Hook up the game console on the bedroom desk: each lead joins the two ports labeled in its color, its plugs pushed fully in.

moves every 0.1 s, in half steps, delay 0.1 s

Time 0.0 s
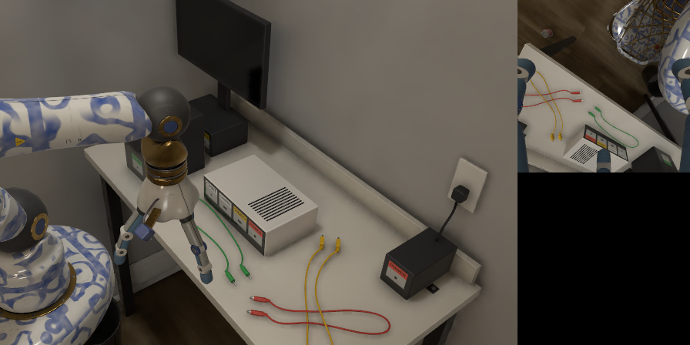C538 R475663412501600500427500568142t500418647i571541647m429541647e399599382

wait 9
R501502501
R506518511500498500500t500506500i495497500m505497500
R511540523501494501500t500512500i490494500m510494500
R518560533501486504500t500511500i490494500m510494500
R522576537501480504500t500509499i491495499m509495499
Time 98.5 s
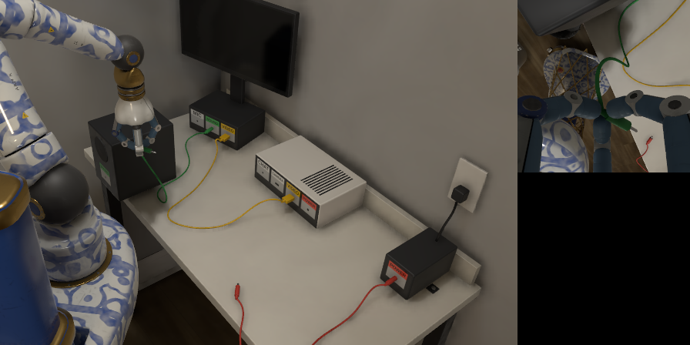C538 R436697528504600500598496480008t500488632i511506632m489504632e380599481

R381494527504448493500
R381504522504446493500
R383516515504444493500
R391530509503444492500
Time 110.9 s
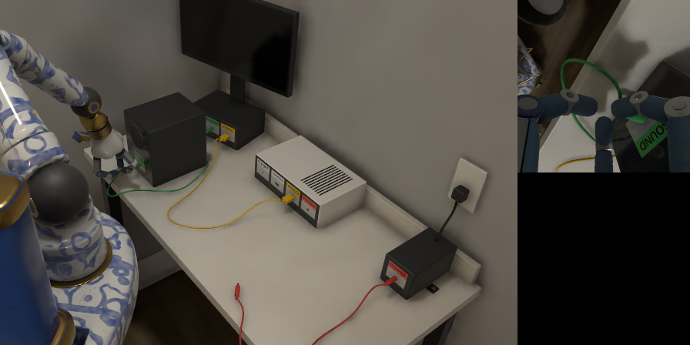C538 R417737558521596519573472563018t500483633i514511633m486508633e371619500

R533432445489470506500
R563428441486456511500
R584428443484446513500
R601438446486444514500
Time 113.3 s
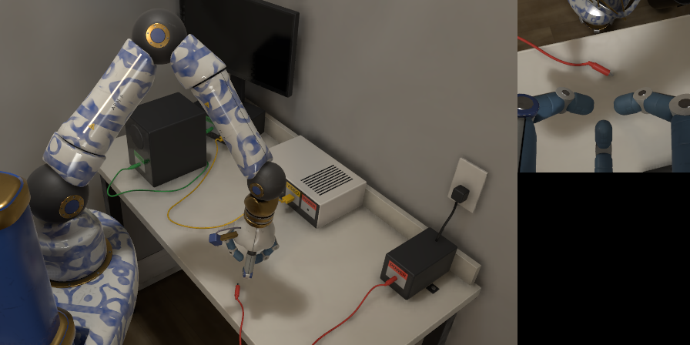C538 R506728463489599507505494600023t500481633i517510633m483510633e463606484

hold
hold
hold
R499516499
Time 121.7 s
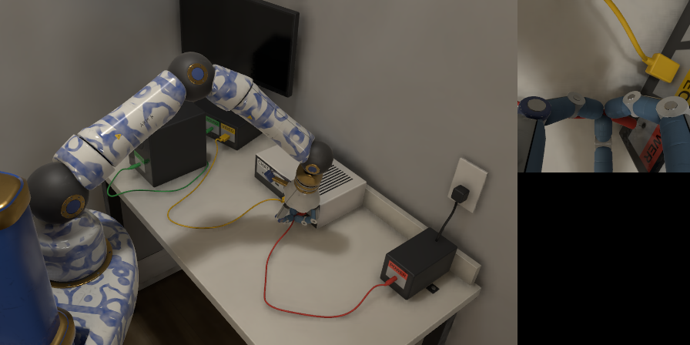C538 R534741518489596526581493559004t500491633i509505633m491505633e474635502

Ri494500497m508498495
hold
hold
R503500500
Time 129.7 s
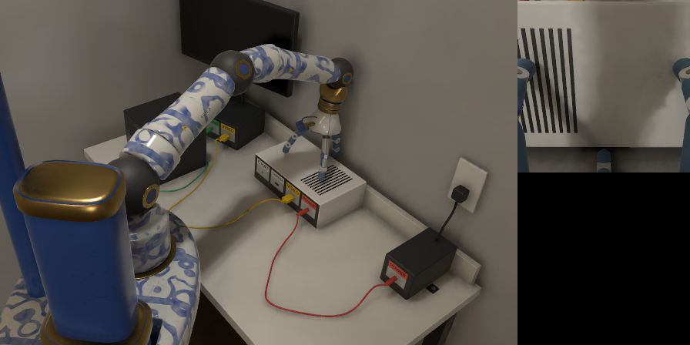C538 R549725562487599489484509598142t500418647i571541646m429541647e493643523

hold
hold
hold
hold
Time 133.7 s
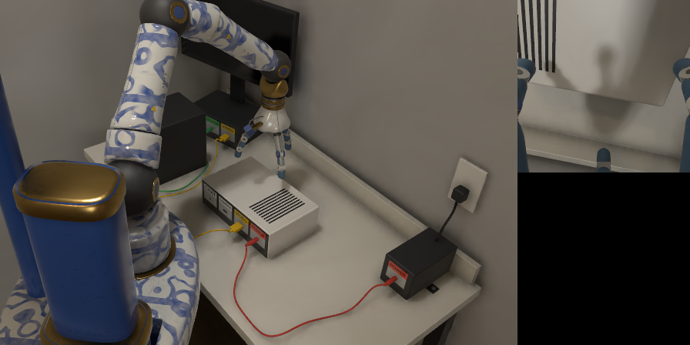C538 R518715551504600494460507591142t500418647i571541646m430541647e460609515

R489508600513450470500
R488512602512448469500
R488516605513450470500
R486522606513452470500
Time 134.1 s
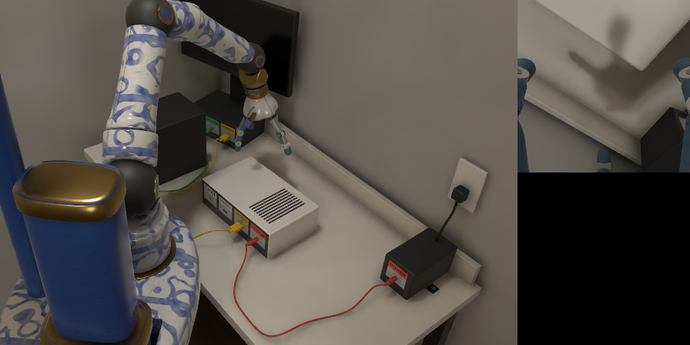C538 R516717573525597507431513571142t500418647i571541646m429541646e452613519

R487528603513456473500
R487532595511462477500
R491530579510468482500
R492524561509476486500
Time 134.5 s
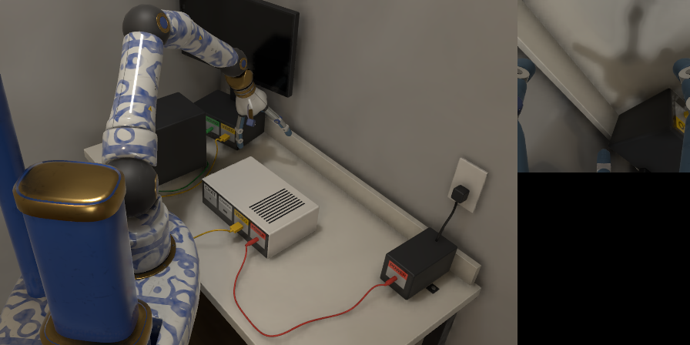C538 R513722595537590523416522549142t500418647i571541646m429541646e449620525

R497518542504484490500
R498512527503490494500
R500506511
R500500503501498499500
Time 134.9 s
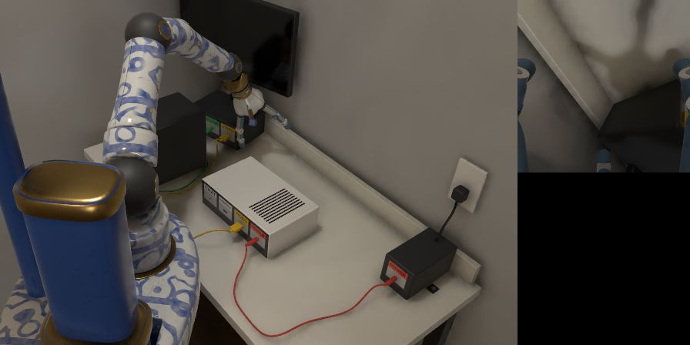C538 R513725604540587530412526540142t500418647i571541646m429541646e449626529

hold
hold
R506502509506502497500
R513506521511504494500
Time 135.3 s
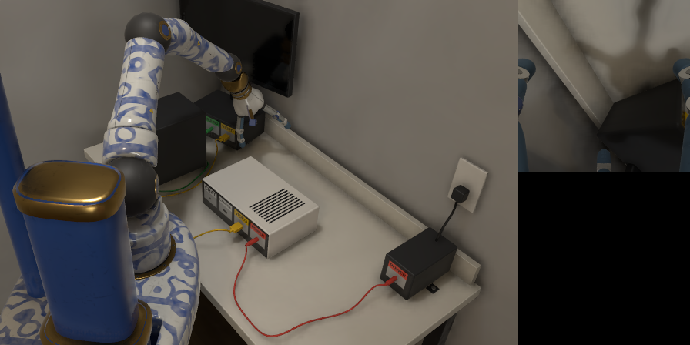C538 R513725604540586531412527540142t500418647i571541646m429541646e449626529

R515508530513504493500
R517508534513504493500
R517512537511504494500
R515518535509504494500e497544520
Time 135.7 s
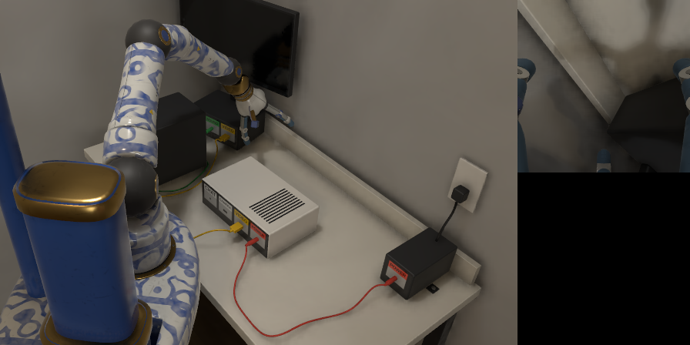C538 R516727611545581537415527545142t500418647i571541646m429541646e448631531

R510522527501500499500e503540517
R501526516493496504500
R500524506489496506500
R496520501489496506500
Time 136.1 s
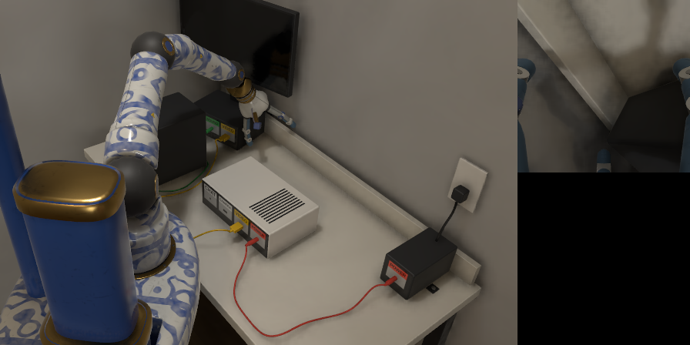C538 R518732616545582536415527544142t500418647i571541646m429541646e449639535

R494514500491496506500
R497510500493498504500
R499506499
hold
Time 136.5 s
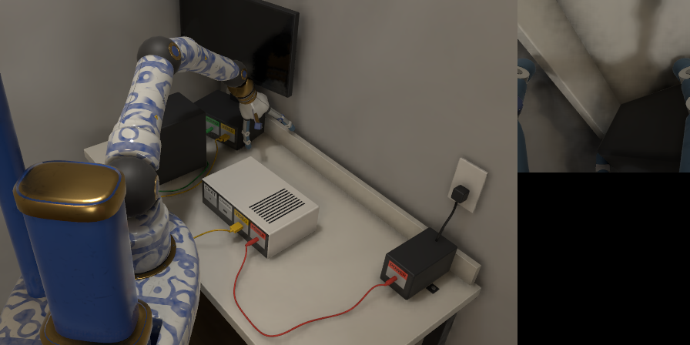C538 R517735616541585531413527541142t500418647i571541646m426541645e452642536

Rm504501502
hold
Rm505500502
R497502497m506500502
R493504493500504500500m506500502
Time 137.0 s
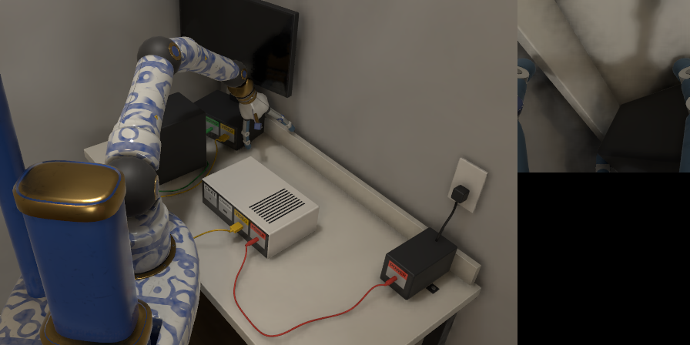C538 R517735616541585532413527541142t500418647i571541646m426541646e452642536

R489504489500506500500m506500502
R485504484497506500500m508500503
R482504481497508500500m510501503
R479504479499510499500m512501504
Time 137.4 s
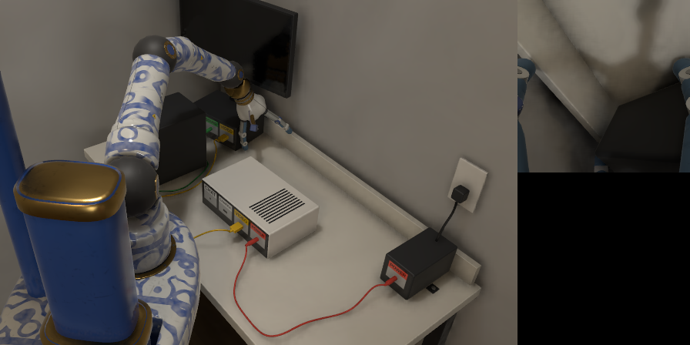C538 R515735614542586529415526546142t500418647i571541646m423540644e450642536

R476504476499510499500m514501505
R475502474499510499500m516500505
R475502477499510499500m516501505
R476504481497510500500m516502504
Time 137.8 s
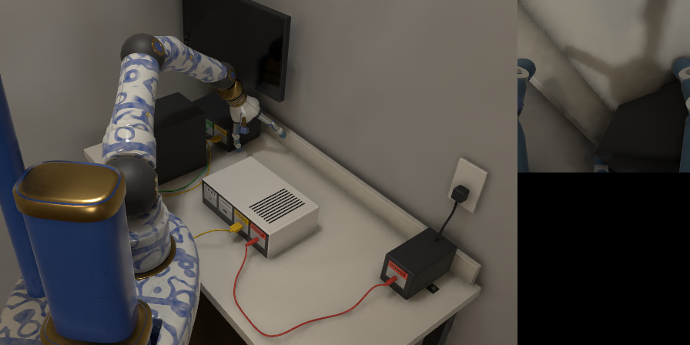C538 R511735609545585526420526554142t500418647i571541646m424539645e444641535

R476504479496508499500m517502505
R476502479496506499500m519502506
R479502481499504499500m520502506
R485504487499502499500m520503505
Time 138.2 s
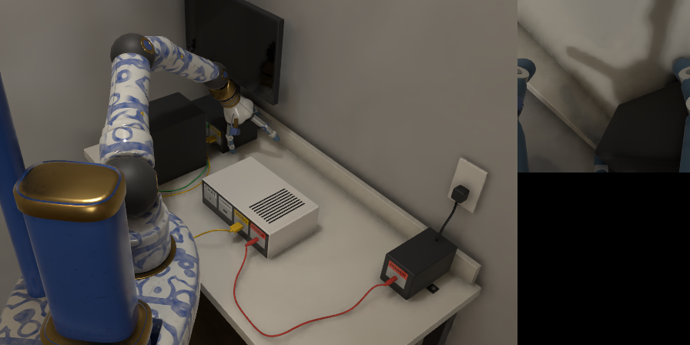C538 R507735606547586522425526560142t500418647i571541646m427539646e438641535

R492506494496500499500m517503504
Rm517504504
Rm516504503
hold
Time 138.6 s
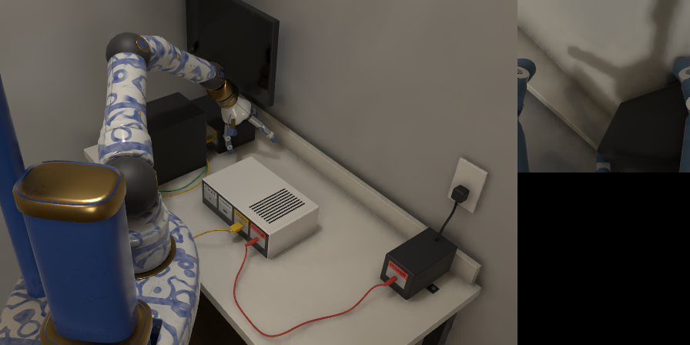C538 R506735605548585522426526562142t500418647i571541646m430540647e436640534

R494508497
Rm514504503
hold
Rm513504503
hold
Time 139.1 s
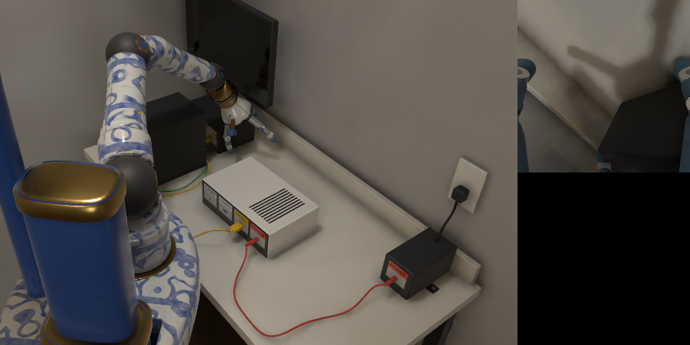C538 R506735605548585522426526562142t500418647i571541646m431541647e436640534

R501506496497498497500
R507504490501498493500m512503503
R514500483504498487500
R520494475507498484500m511500503
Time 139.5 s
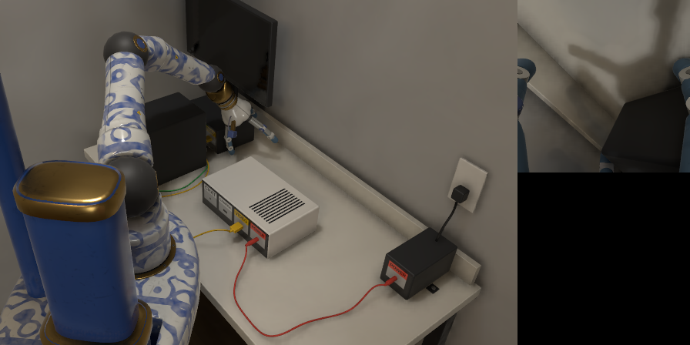C538 R507735604550583524426526562142t500418647i571541646m432546647e435640534

R517482458m511500503
R513472442499498499500m508499502
R508460428493498504500m506498502
R503448424491500508500m495495500
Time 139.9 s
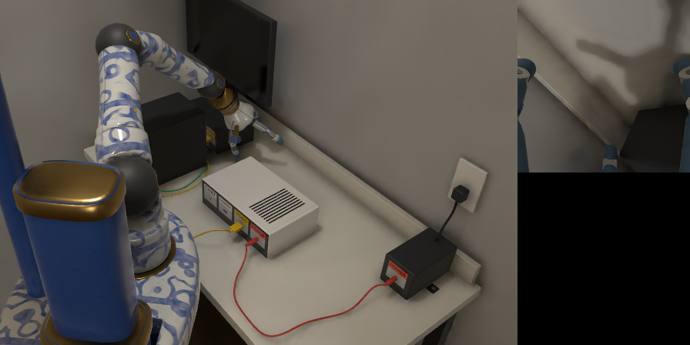C538 R511730594554580526427528562142t500418647i571541646m440546649e432634531

R495436426489500511500m490496498e509418452
R486428432487500513500m490497497e505422445
R479422436487500515500m493499498e505426442
R478420440486502517500e505432439
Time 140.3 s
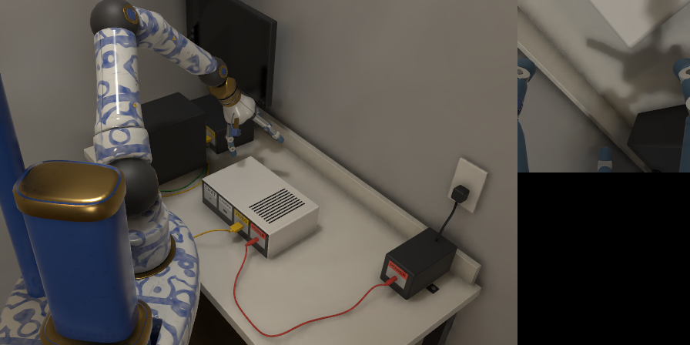C538 R508717579547586520424527560142t500418647i571541646m432541647e434616521

R478422446484502515500
R478426449486500514500
R482434453487500513500
R485444459489502511500
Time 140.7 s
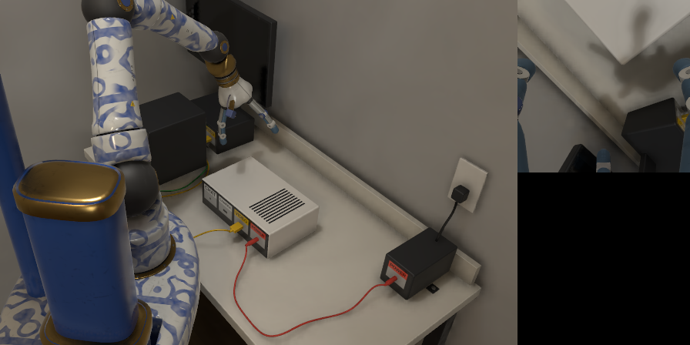C538 R503701567537592512422524558142t500418647i571541646m429541647e435603507

R489454469490502510500
R490464476493500507500
R494478486496500504500
hold
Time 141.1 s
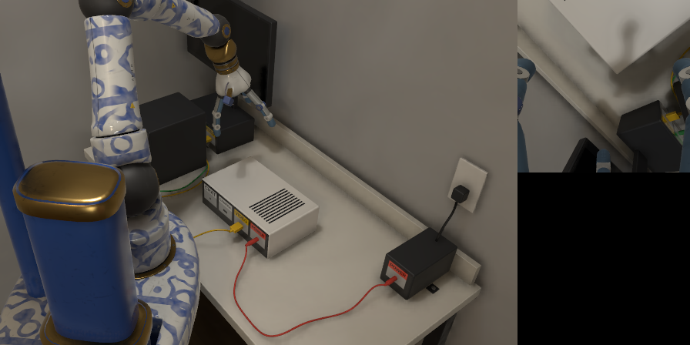C538 R501692560531595507420522557142t500418647i571541646m429541647e437596499

hold
hold
hold
hold
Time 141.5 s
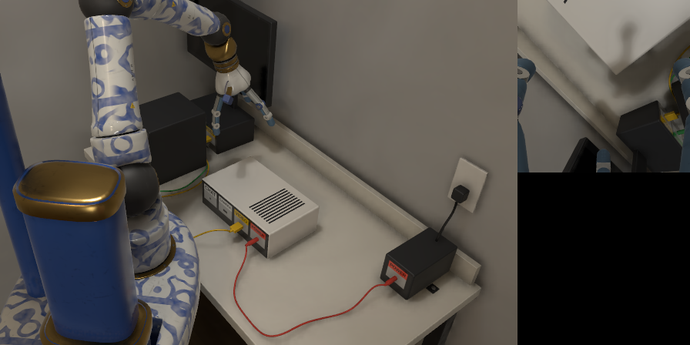C538 R500692560531595506421522557142t500418647i571541646m429541647e437596498

hold
hold
hold
hold
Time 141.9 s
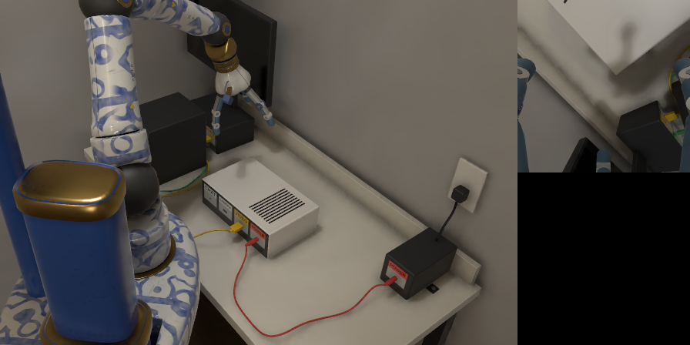C538 R500692560531595506421522557142t500418647i571541646m429541647e437596499

hold
hold
hold
hold
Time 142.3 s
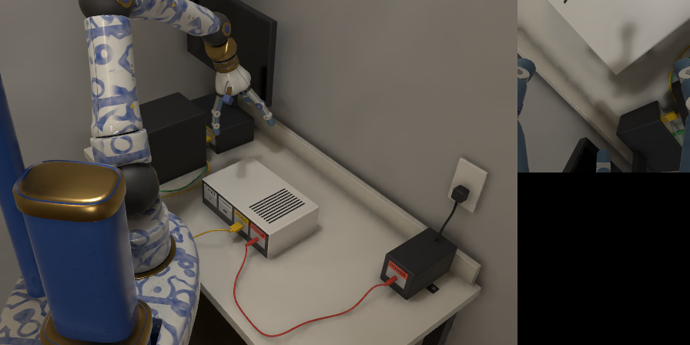C538 R500692560531595506421522557142t500418647i571541646m429541647e437596499

done
